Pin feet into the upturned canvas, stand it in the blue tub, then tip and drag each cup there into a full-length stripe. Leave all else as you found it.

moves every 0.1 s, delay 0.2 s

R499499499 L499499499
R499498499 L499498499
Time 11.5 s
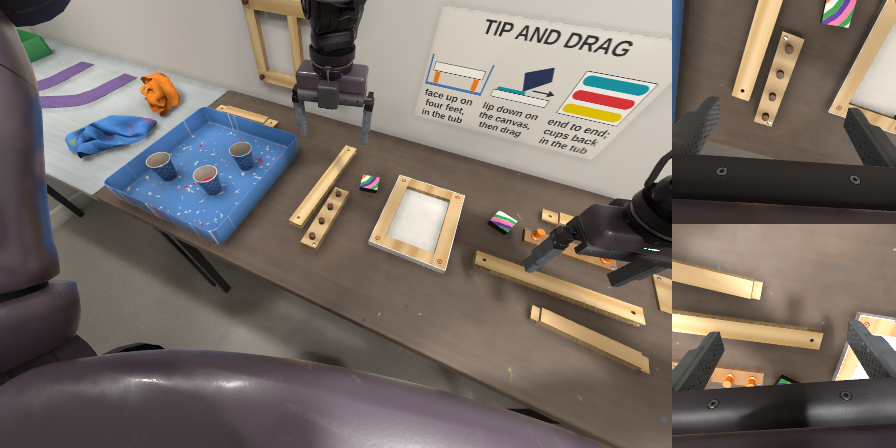C555 R585594298500600500402500519110e612505230 L494583366500600500598500481110e441503312

R499494499e499494503 L498494499e502496501
R499488499e499487503 L498489499e502490501
R499483499e499482503 L498484498e502485502
R499479498e499480503 L499480498e503482501
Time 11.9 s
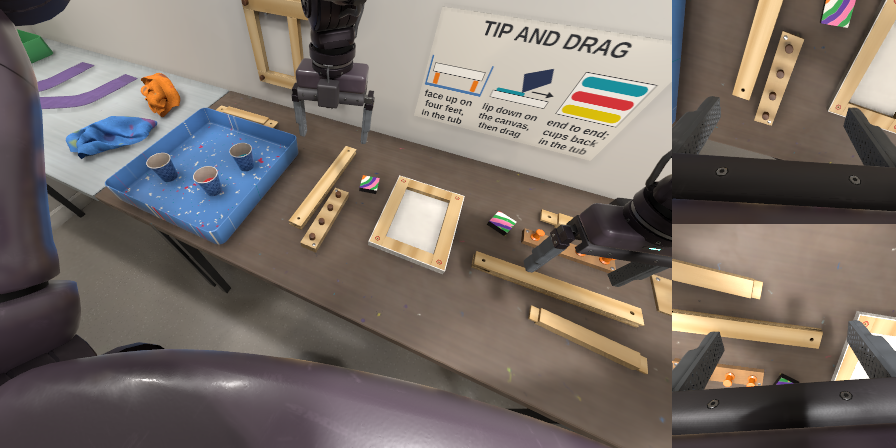C555 R585594298500600500402500519110e612506230 L494583366500600500598500481110e441504312

R499475499e499478502 L499475499e504480500
R499474499e498477502 L499474499e504479500
R498476499e498477502 L499476499e503479500
R498478499e499478503 L498478499e503481501
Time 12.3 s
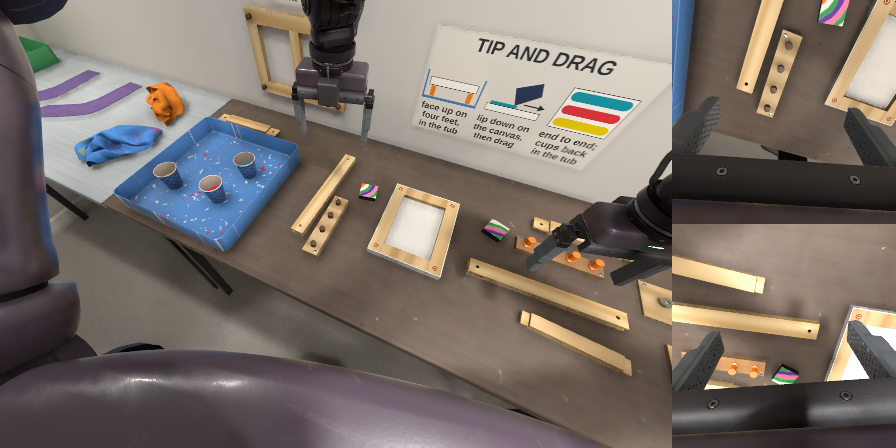C555 R585592298500600500402500519110e612506230 L494582366500600500598500481110e441504311

R498480499e499479503 L498481499e502482502
R499480499e499479503 L499481499e502482501
R499481499e500480503 L499481499e503482501
R499479499e500479503 L499479499e503481501
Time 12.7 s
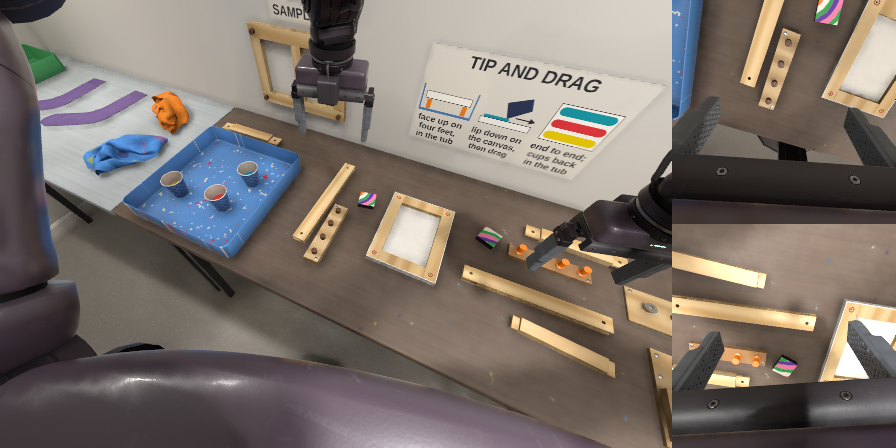C555 R585592298500600500402500519110e612506230 L494582366500600500598500481110e441503311

R499478498e499478503 L498478498e502480501
R499477499e499477503 L498478498e502480501
R498478499e499478503 L498479499e503481501
R498480499e499479504 L499481499e503482502
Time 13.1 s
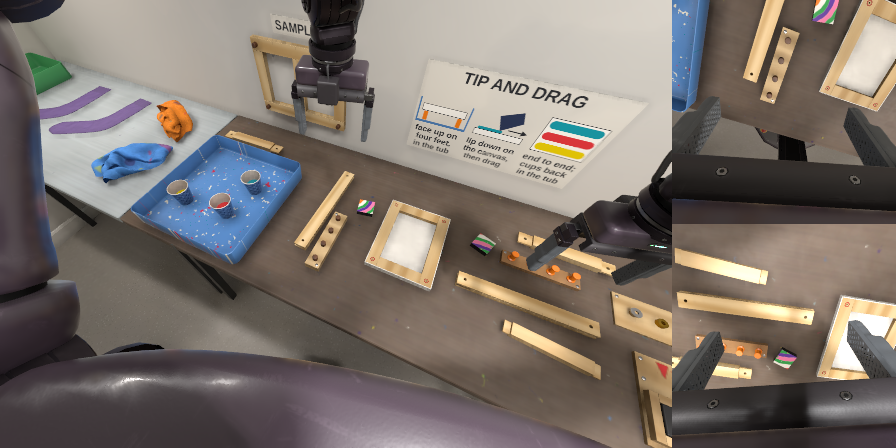C555 R585592298500600500402500519110e612506230 L494582366500600500598500481110e441503311

R499479499e499479503 L499479499e503481501
R499479499e499479503 L499479499e503481501
R499479498e499479503 L498479499e503481501
R498480498e499479503 L498480498e502482501
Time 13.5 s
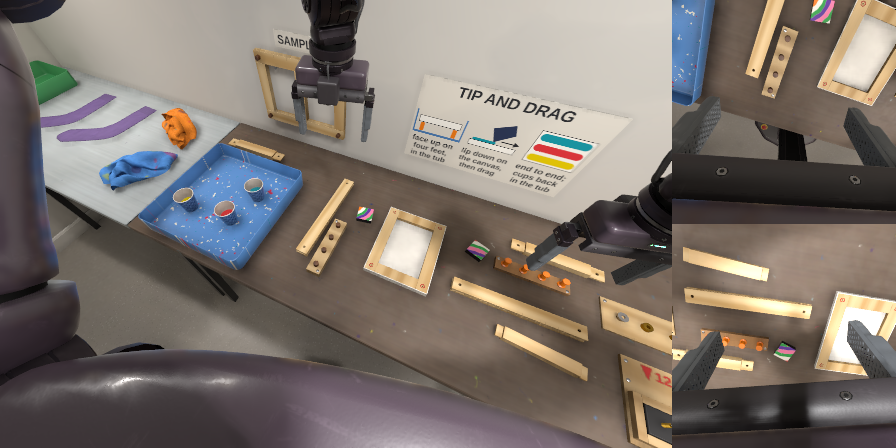C555 R585592298500600500402500519110e612506230 L494582366500600500598500481110e441503311

R498480499e499479503 L498480498e503482501
R499480499e499479504 L499481499e503482501
R499482499e500479504 L499482499e503482502
R499485499e501480505 L498486499e501484503
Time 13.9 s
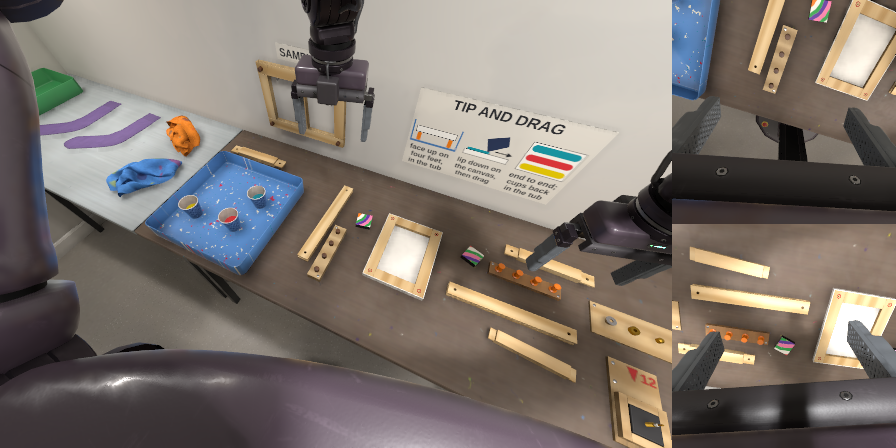C555 R585592298500600500402500519110e612506230 L494582366500600500598500481110e441503311

R499490499e500487505 L498491499e501490503
hold
hold
hold
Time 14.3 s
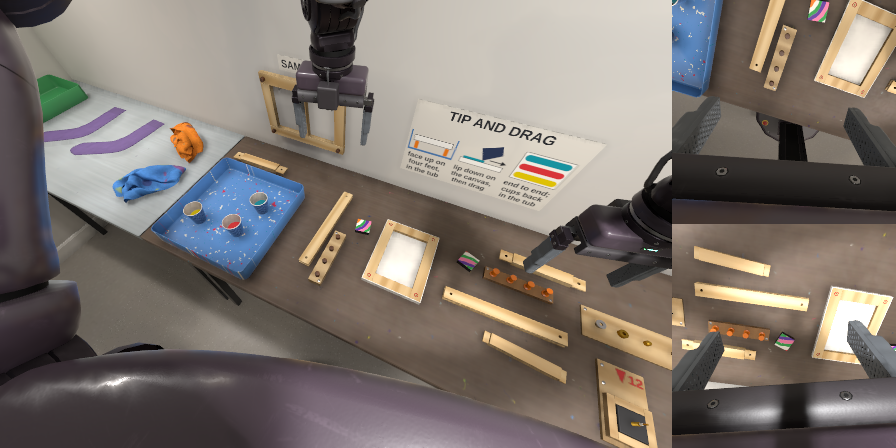C555 R585594298500600500402500519110e612506230 L494584366500600500598500481110e441503312

hold
hold
B500501499
B504508490
B511521473
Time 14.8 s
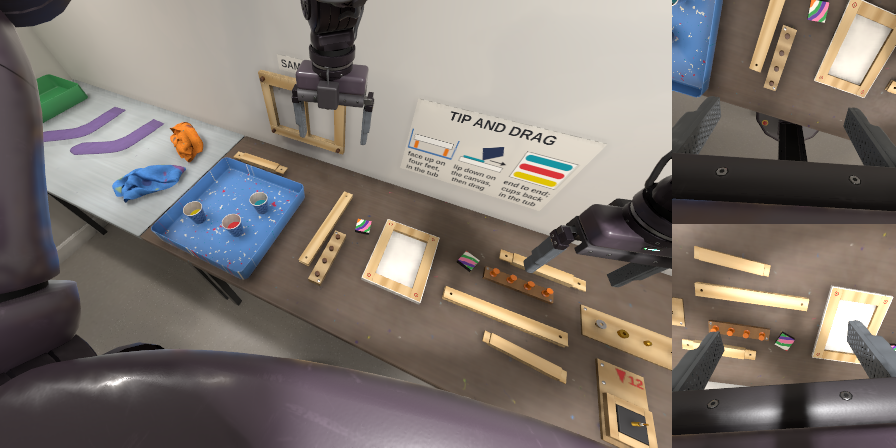C555 R585594298500600500402500519110e612505230 L494584366500600500598500481110e441503312

B518535456
L494501503 B523544445
B525547442
R496499500 B524545444
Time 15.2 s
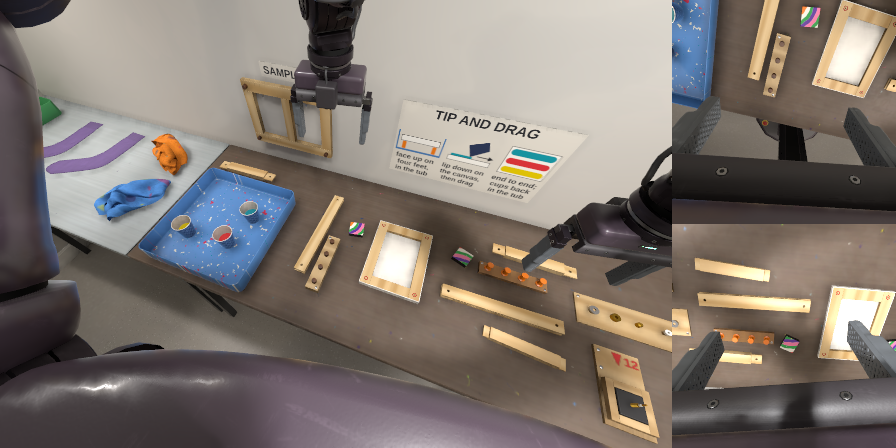C555 R584594299499600500402499519110e612505234 L493583367499600500598501481110e439503311

B520537454
B513524469
B505509487
hold
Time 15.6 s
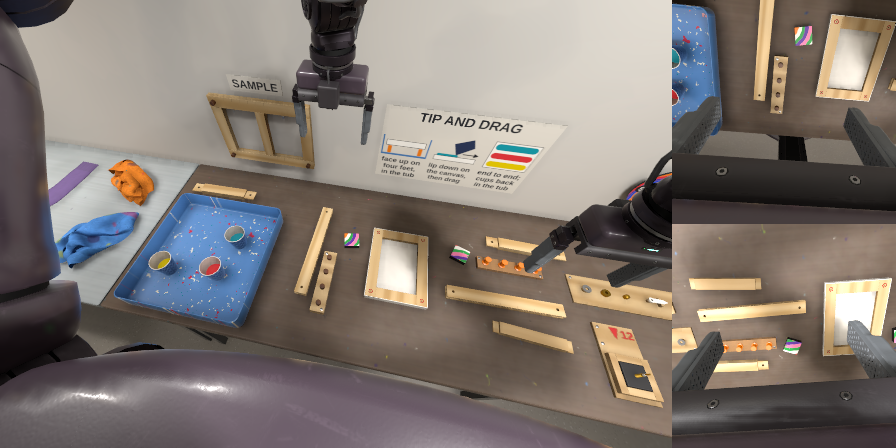C555 R585594297500600499402500519110e616505229 L495584366500600499598499481110e444503309

hold
hold
hold
hold
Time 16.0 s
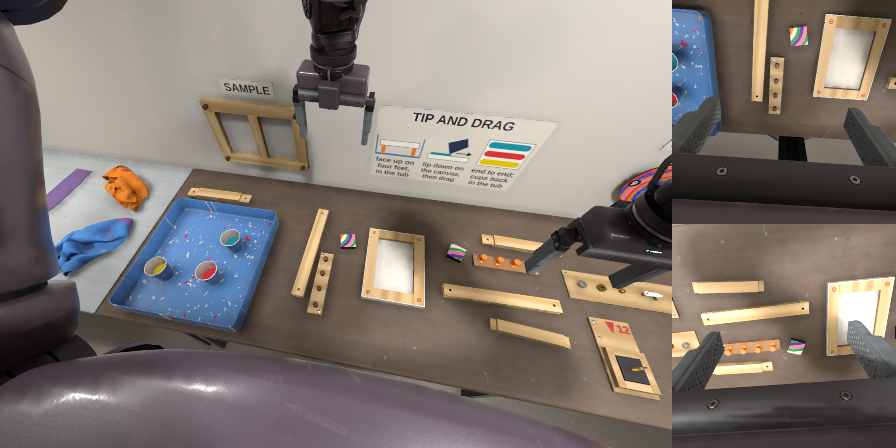C555 R584594298499600500402499519110e611506230 L494583366500600500598501480110e440503312

hold
hold
R501499497
hold
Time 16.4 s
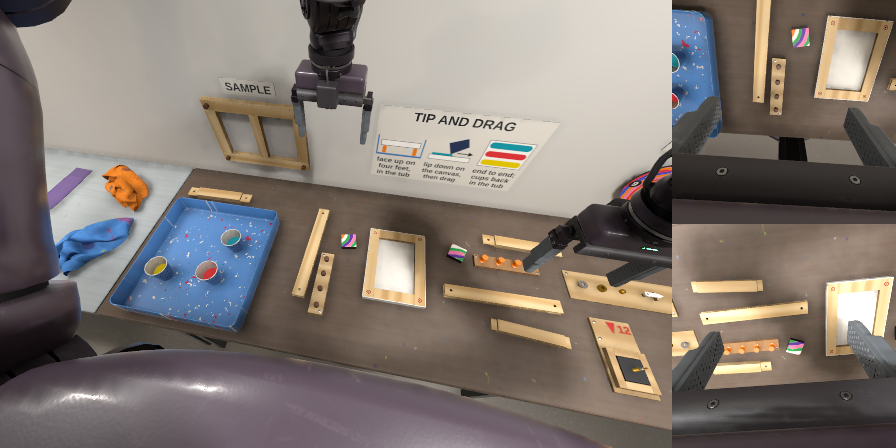C555 R585594298500600499402500519110e613505230 L494584366500600500598500481110e442503311

R500500498501499500481 L499500498
R500504504504496499500 L498508500499501497500
R502510510508491498460 L498519502498502494500
R505518517515483497460 L500535503497503489500
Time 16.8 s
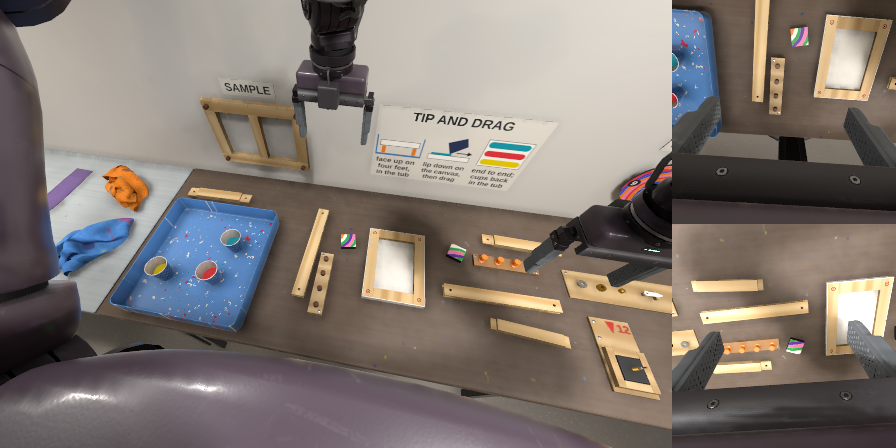C555 R585594298500600501402500518110e612506230 L494584366500600500598500480110e441503312

R507524522520478496460 L502546502496504485500e469539520
R507524521521478496460 L502544500496503484500
R507520518519480496460 L501538498497501485500
R505518517517481496464e509531482 L501535496498501486500
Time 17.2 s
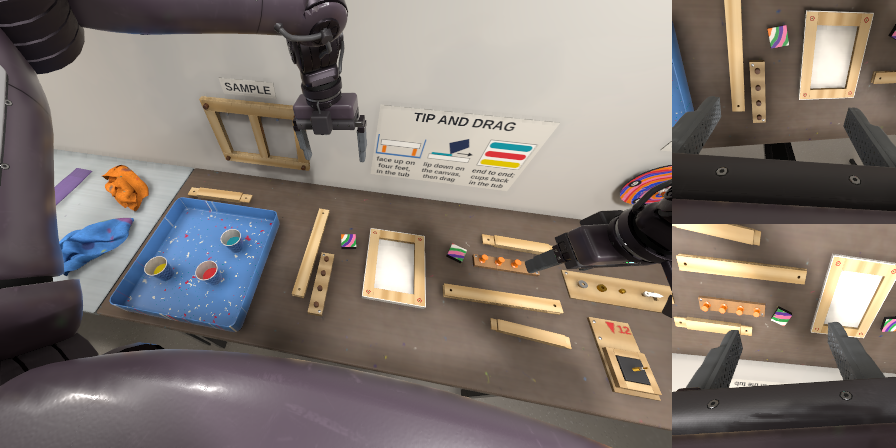C555 R588603306501597524400503492070e618515225 L496600367517598494595482476110e431513318

R506522519516477493500e502510488 L502541492497499482500
R508526521516470489500 L500549490497497477500
R508528522514465484500 L496550488497493475500
R509528522510463479500 L493545486498490474500e454550483
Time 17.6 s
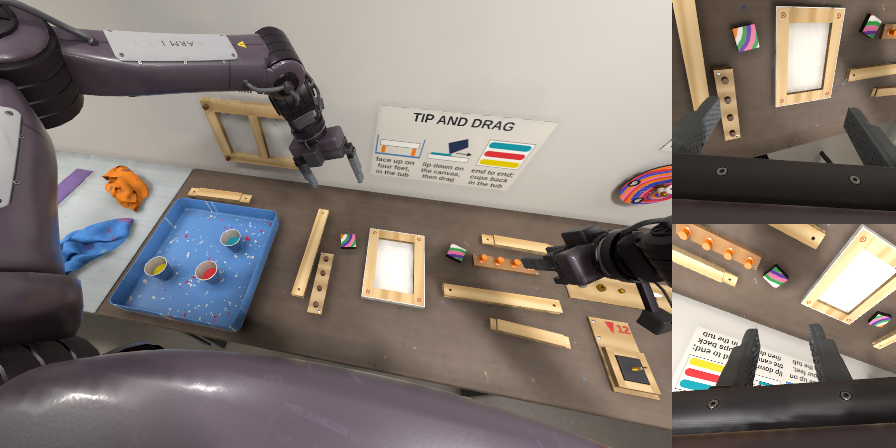C555 R591613316496588547409517461036e622528218 L496618366541590490588457478110e417529321

R509529520507462476500 L489537485499486474500e455545474
R510528518507462475500 L483530484499483475500e456541466
R511528518507463474500 L475522485500480477500e459534461
R510528518507463473500 L468516486502478479500e464526459
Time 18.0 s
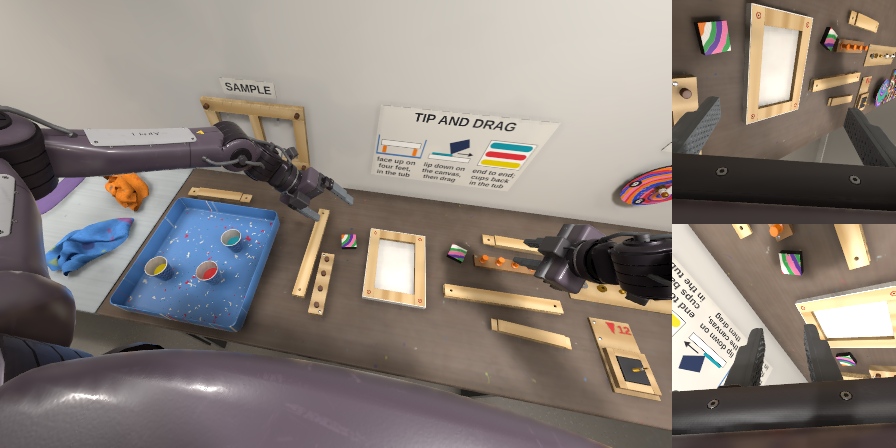C555 R595626325493583556453547425034e625538219 L494637360573568497568427493110e398550313

R509528518507463473500 L460509488503476482500e468516458
R509528519507463473500 L453505489502475484500e473510459
R509528520506463472500 L448501490503475486500e477503461
R510528520506464472500 L445497490504476489500e482497466
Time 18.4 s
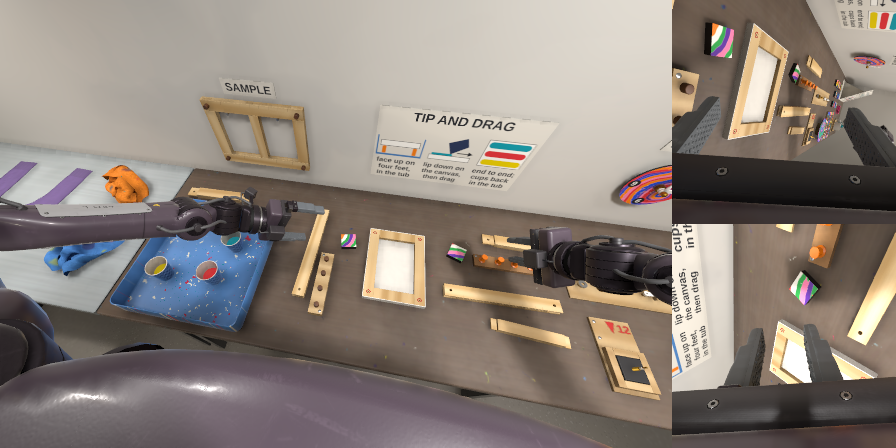C555 R600639334492580560519560423034e625562221 L479643355586544527543410510110e381561296

R509530517503468473500 L448495490503478492500
R509532514498473474500 L452493491503480494500
R508535511493477477500 L463494492503485496500
R508537509489481479500 L475495495502490497500
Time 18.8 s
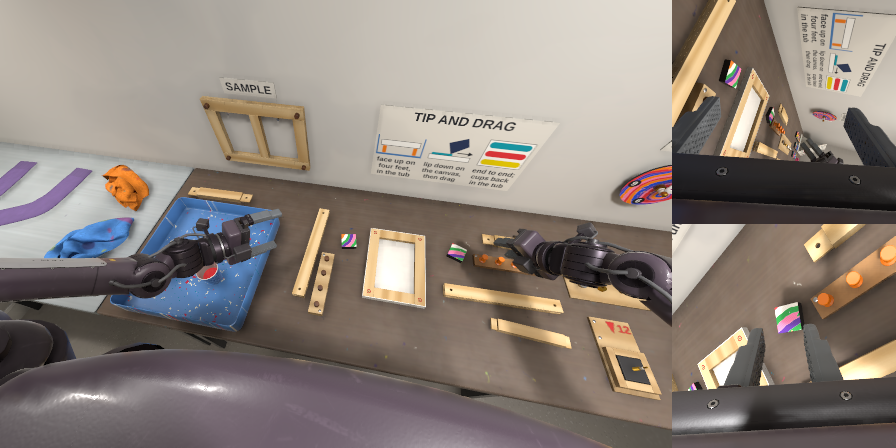C555 R604652343494580560575544450034e621576227 L456642351576530557524405518110e372560280

R508536508487483482500 L488497498501495498500
R507534507486484485500
R505526504489487489500 L500500499
R503516502493491492500
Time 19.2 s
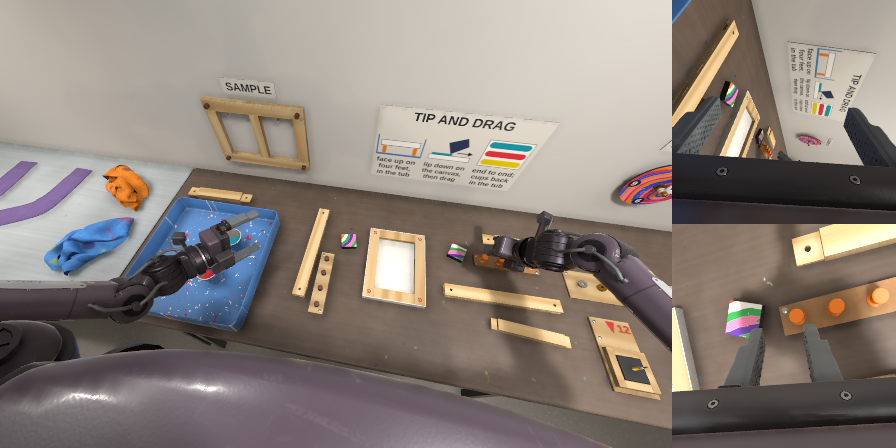C555 R608668347503589545595512471034e616586241 L446640349569526567519403518110e370558274

R502507499496496496500
hold
hold
hold
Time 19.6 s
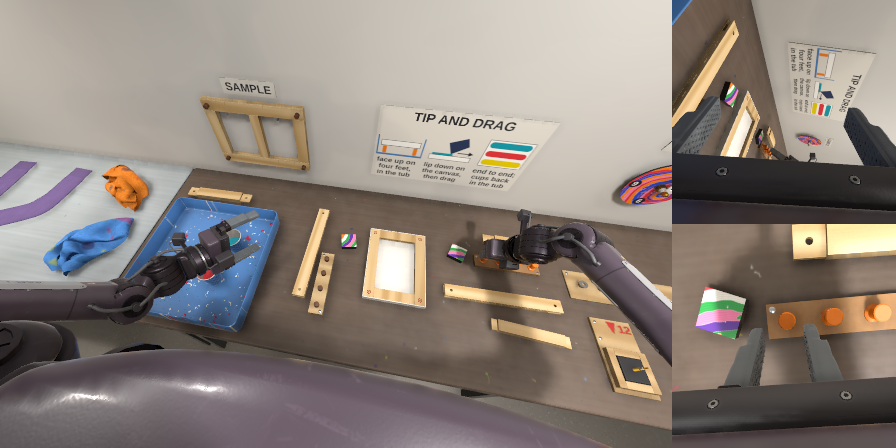C555 R609675348507593536598500481034e612589250 L446640349569526567519403518110e370558274

R501503502
R501508504
R501512506
R502514507
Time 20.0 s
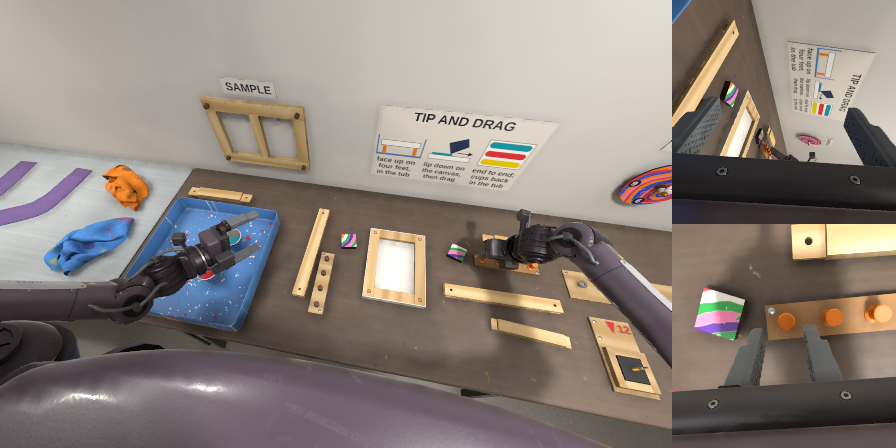C555 R609676349507593536598500481034e612589251 L446640349569526567519403518110e370558274

R502514506
R502512503
R501509500
R500506499500500499466
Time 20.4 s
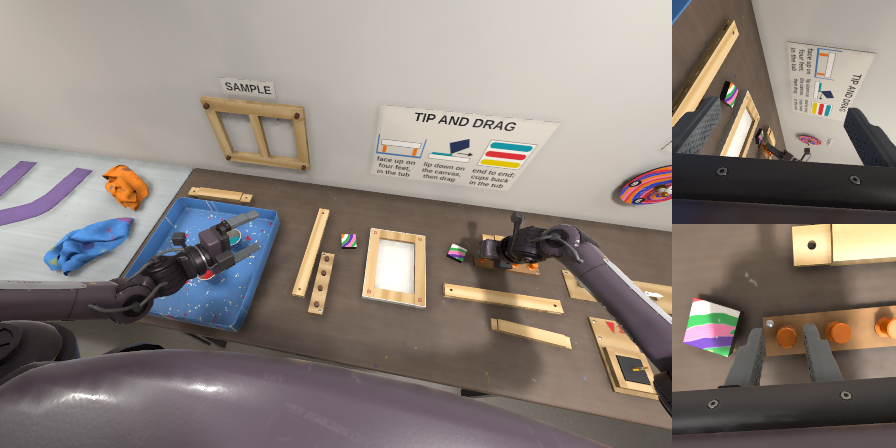C555 R610682352507593536598500481034e608592255 L446640349569526567519403518110e370558274

R499503498
hold
L500499499
hold
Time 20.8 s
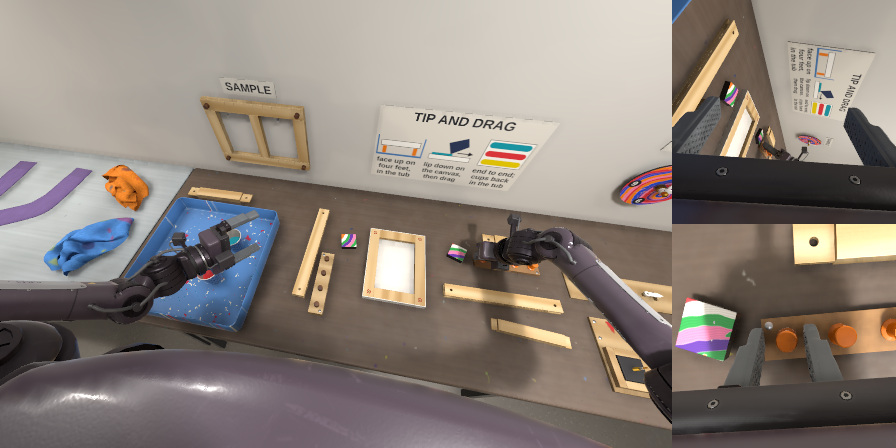C555 R610685352507593536598499481029e607593256 L446640349569526567519403518110e370558274

hold
hold
R501494499
R500487499
R495477498
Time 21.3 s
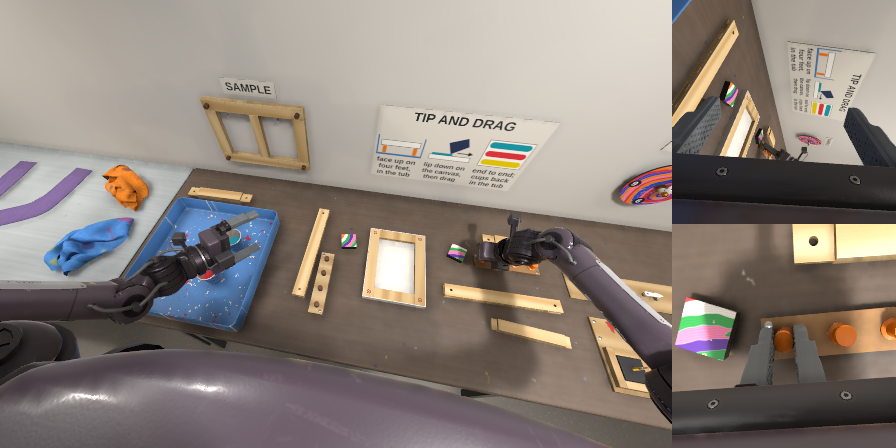C555 R610685352507593536598499481017e607593256 L446640349569526567519403518110e370558274

R488471495500499501500
R472477489500497501500
R455488483500496500500
R446495480500495500500
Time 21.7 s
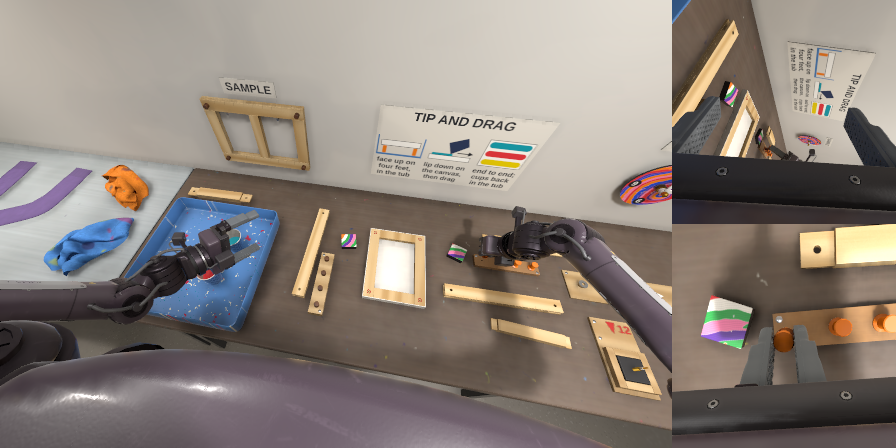C555 R606675351507593536598500482017e610590253 L446640349569526567519403518110e370558274

R443497480500495500500
R442498479500495500500
R441498479500495500500
R442499479500495501500
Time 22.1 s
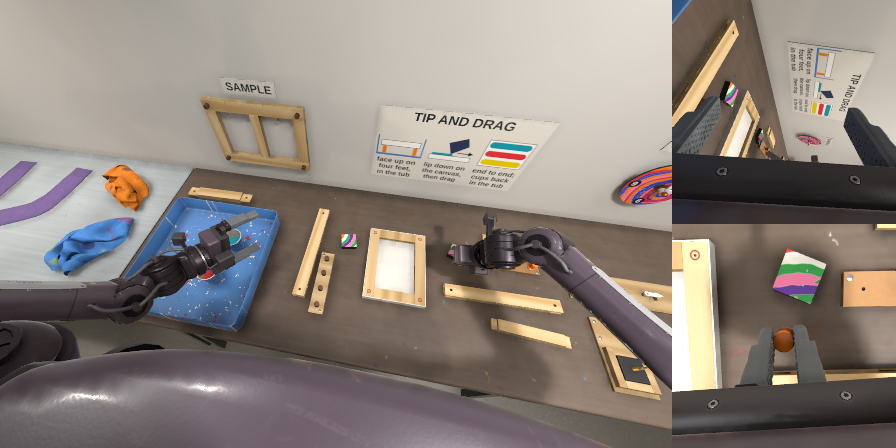C555 R582673343504593537599500489017e611591249 L446640349569526567519403518110e370558274

R442498480500494501500
R442499479500494500500
R443498479500495500500
R443498479500495500500
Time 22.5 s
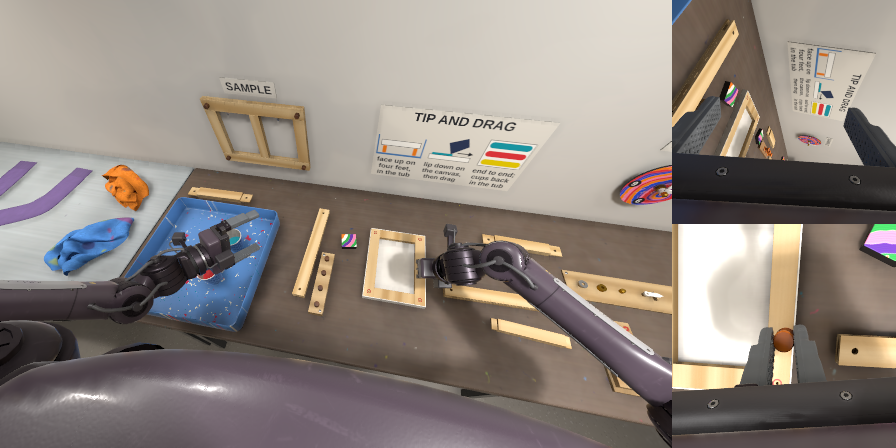C555 R557672334501593537600500498017e607596249 L446640349569526567519403518110e370558274

R443499479500495500500e476519506
R449503481500496500500
R457508484500497500500
R471511489
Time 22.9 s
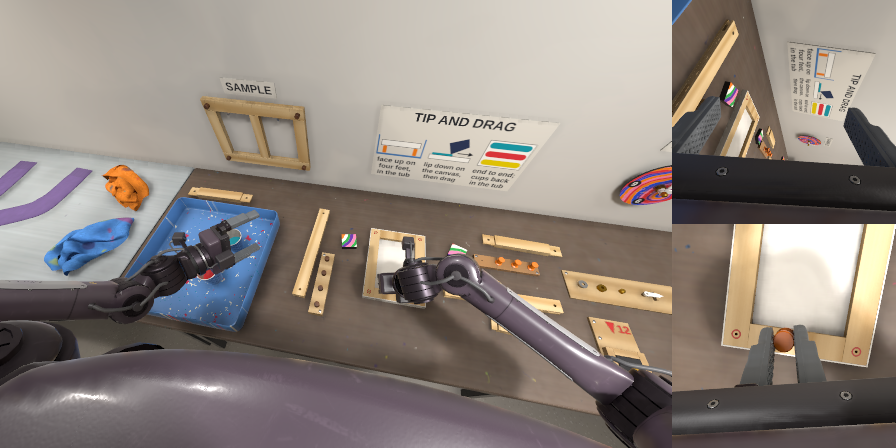C555 R532672325498593537600500505017e598604252 L446641349569526567519403518110e370558274

R483510493
R494505496
hold
hold
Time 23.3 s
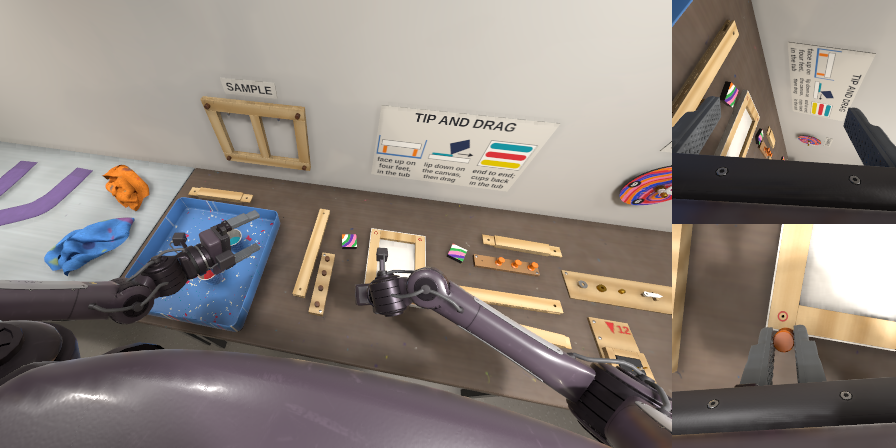C555 R520676322498593537600499507017e592608254 L446641349569526567519403518110e371558274

R501500499
hold
R501500500
R500501506501500502500
R499503511501500504500
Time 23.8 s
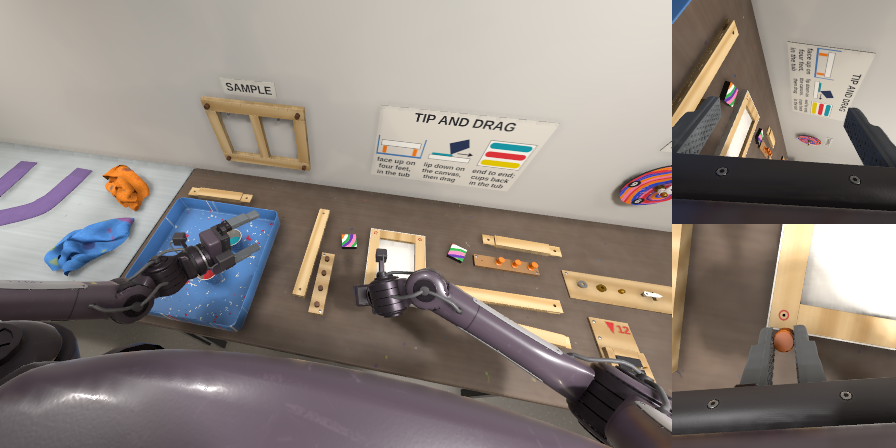C555 R520677322498593537600500507017e592608255 L446641349569526567519403518110e370558274

R500506511501500504500
R500507508501500503500
R500507504
R501507500500500501500
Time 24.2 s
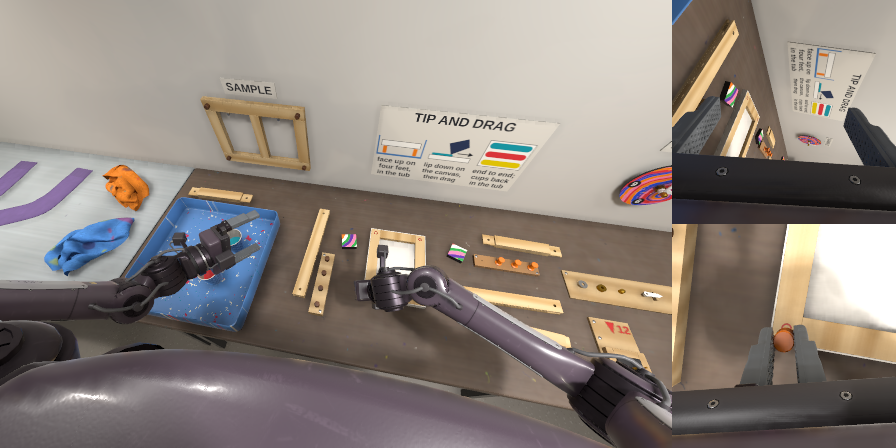C555 R520678326494592538600503507017e592607256 L446641349569526567519403518110e370558274

R501504499
R501501499
hold
hold
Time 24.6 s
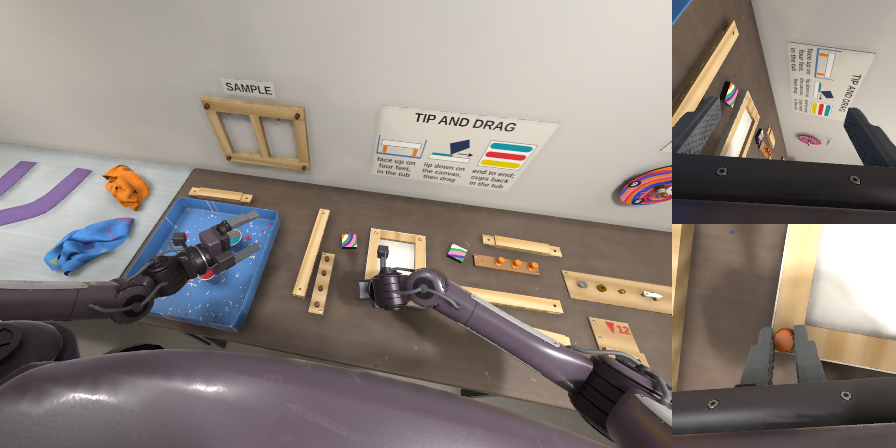C555 R520681327493592538600505507017e592607257 L446641349569526567519403518110e370558274

hold
hold
R501499498
hold
R501499498
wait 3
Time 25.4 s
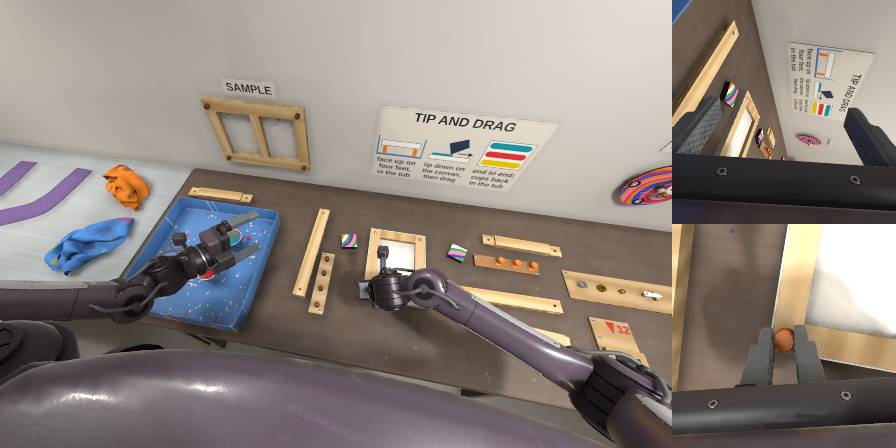C555 R520681327493592538600505507017e592607257 L446641349569526567519403518110e370558274

R501502500
R501505500
R501507499
R500509499
R500512499
R500514499
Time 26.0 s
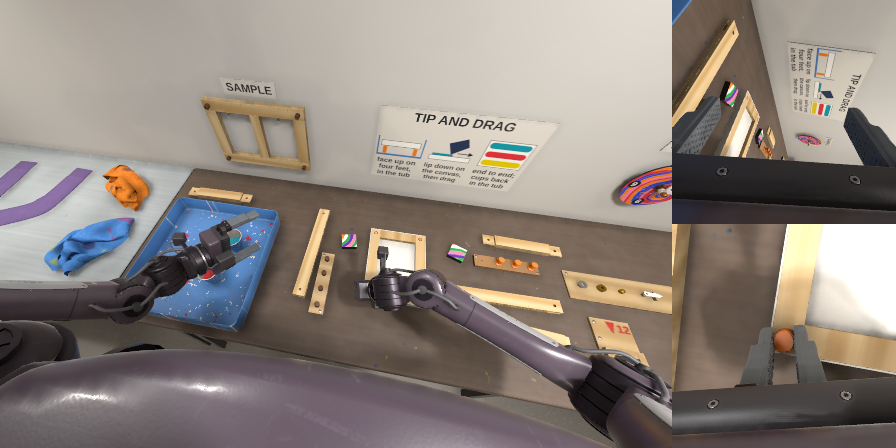C555 R520683327493592538600505507017e592606257 L446641349569526567519403518110e370558275

R501514498
R501511498499499500500
hold
hold
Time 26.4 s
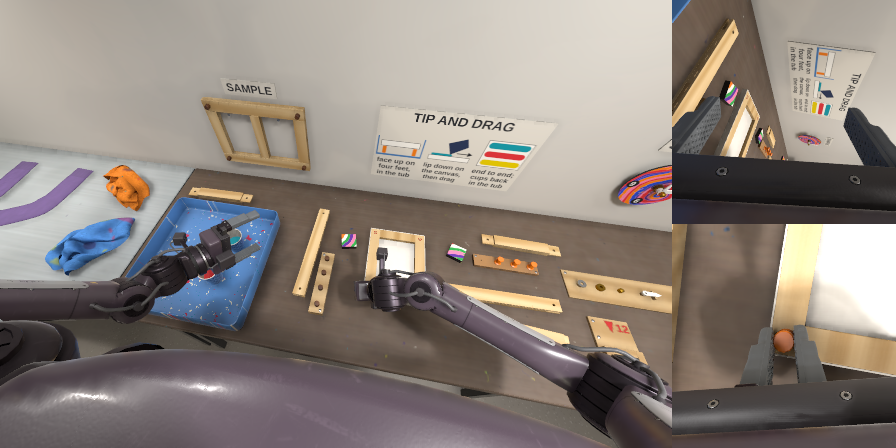C555 R520684328493592539600505506017e592606259 L446641350569526567519403518110e370558276

R501505498
R501500498498500500517
R501499499
hold
hold
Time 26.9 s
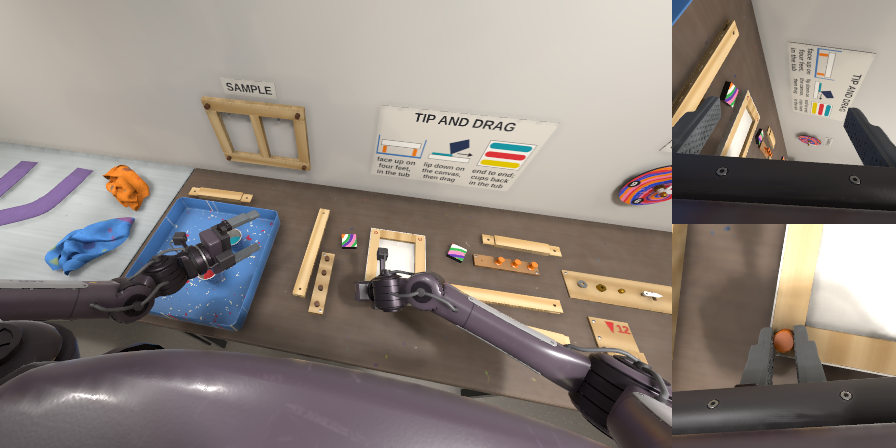C555 R520684327493592539600505507017e592606258 L446641350569526567519403518110e370558275

hold
hold
R500498499
R500490499
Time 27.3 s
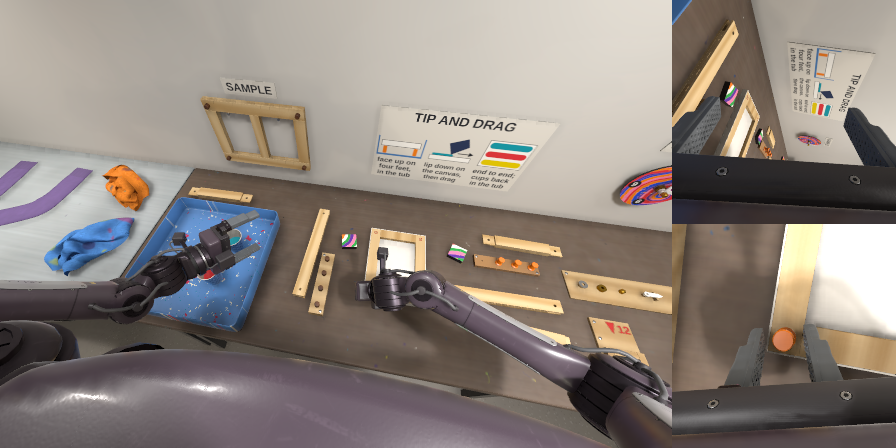C555 R520684327493592538600505507034e592606257 L446641349569526567519403518110e370558274

R503482499
R514480501
R528482505500502499500e511496492
R544489509500504499500
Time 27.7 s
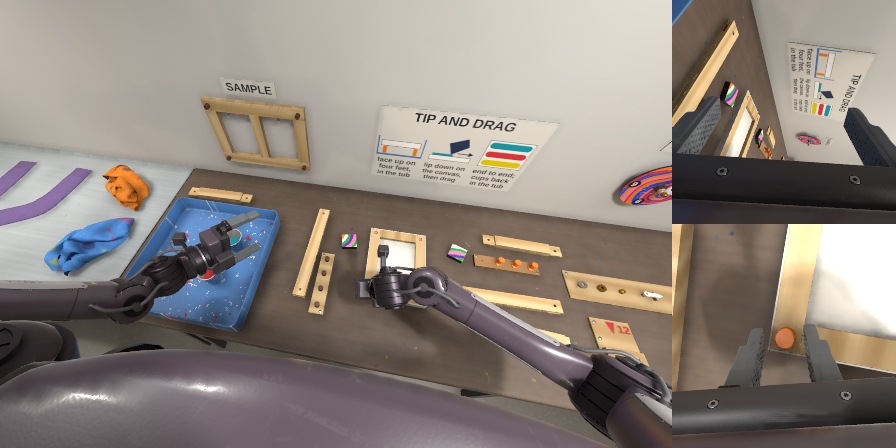C555 R520680327492592538600505507034e593606257 L446641349569526567519403518110e370558274

R555496511500504499500
R560500513500504499500
R561500513500505499500
R560499513500505500500
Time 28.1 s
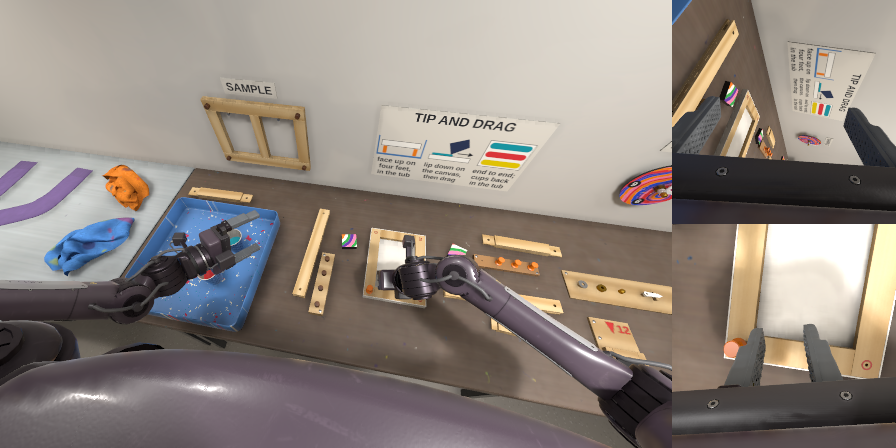C555 R537675331495592538600504503034e600602253 L446641349569526567519403518110e370558274

R559499513500505499500
R560499513500504499500
R560499512500504499500
R560500512500505499500
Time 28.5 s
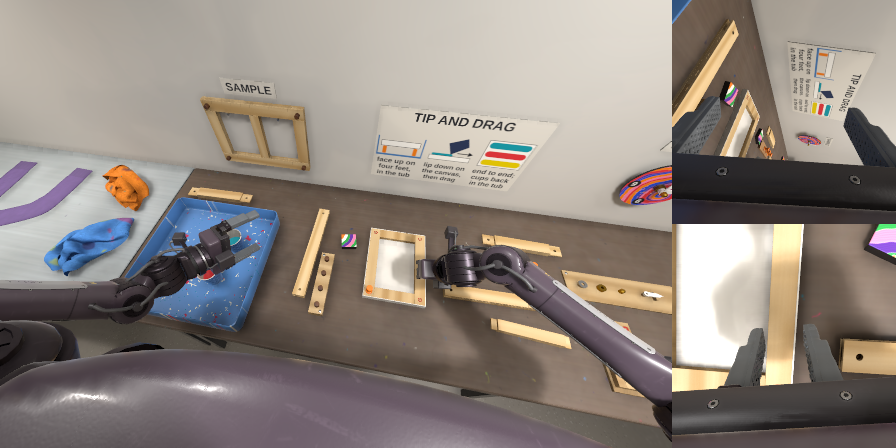C555 R564675337499592538600503495034e609594249 L446641349569526567519403518110e370558274

R560500513500505499500
R560499512500505499500
R559499512500505499500
R557500512500504499500
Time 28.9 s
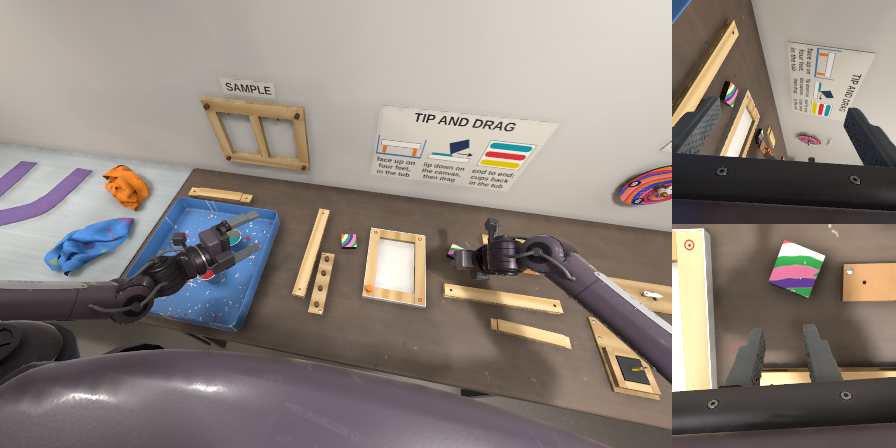C555 R590675343503593538599501488034e613589248 L446641349569526567519403518110e370558274

R553502511500503499500
R540505508500502499500
R526506505
R512504501
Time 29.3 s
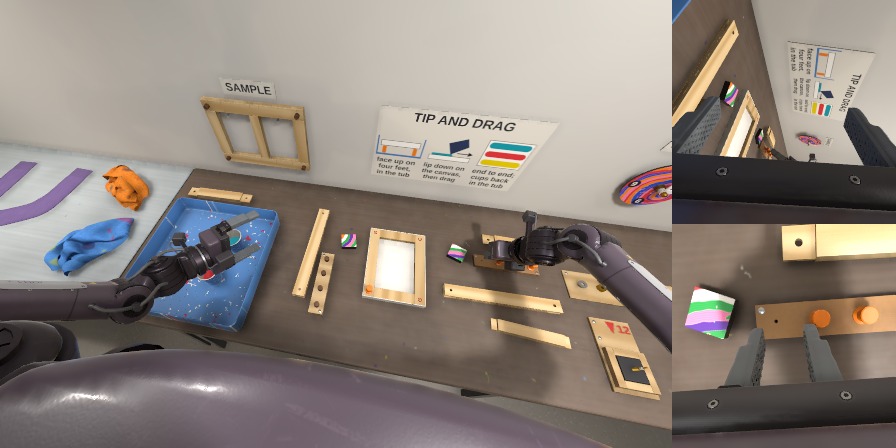C555 R615676348506593537598500482034e613586251 L446641349569526567519403518110e370558274

hold
R499499499
hold
R500500499
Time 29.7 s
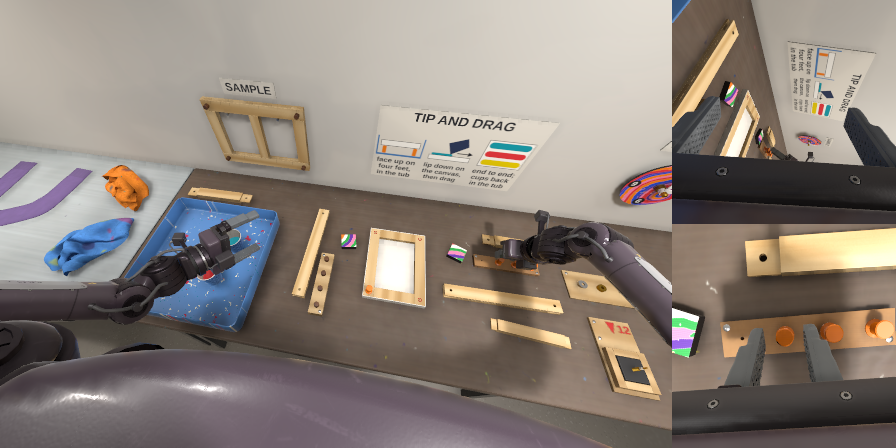C555 R622678350507593537598500482034e612586253 L446641349569526567519403518110e370558274

R500504499
R499508499
R499512499
R499514500
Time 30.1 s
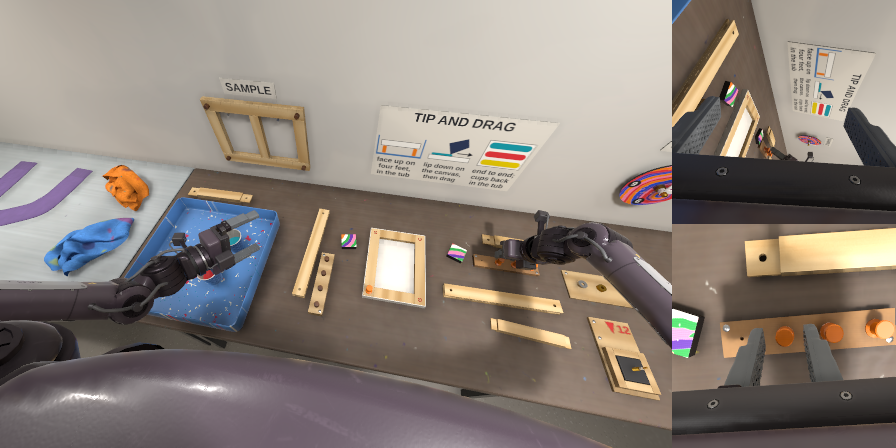C555 R622678350507593537598500482034e612586254 L446641349569526567519403518110e370558274

R499512499
R499507499500500500466
R501503499
R500500499
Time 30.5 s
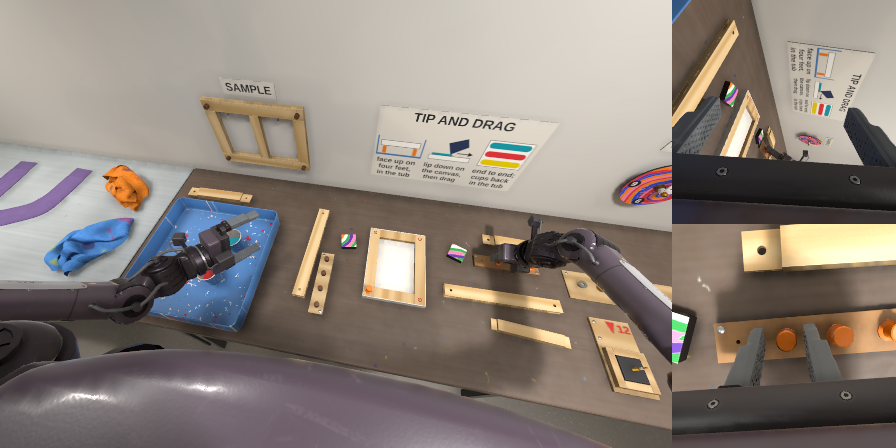C555 R622684350507593537598500482034e610589255 L446641349569526567519403518110e370558274

hold
hold
hold
R500498499
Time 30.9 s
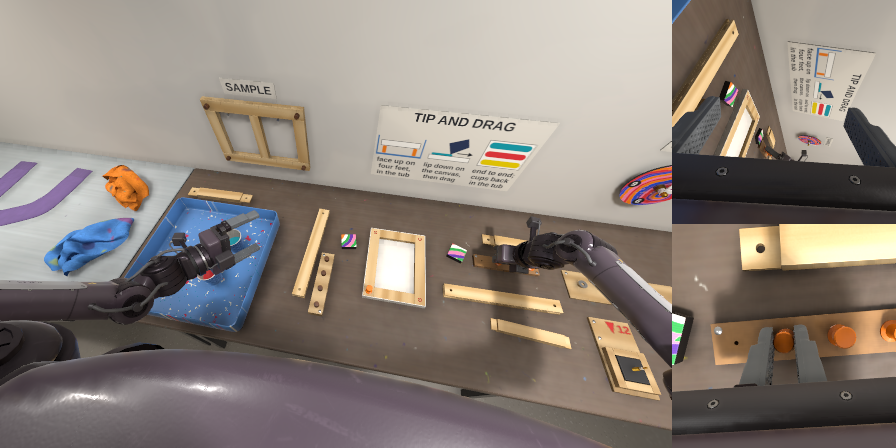C555 R622685350507593537598500482017e610589256 L446641349569526567519403518110e370558274

R500494499
R500488499
R497478497
R492471494500499500500
R478477487500497500500
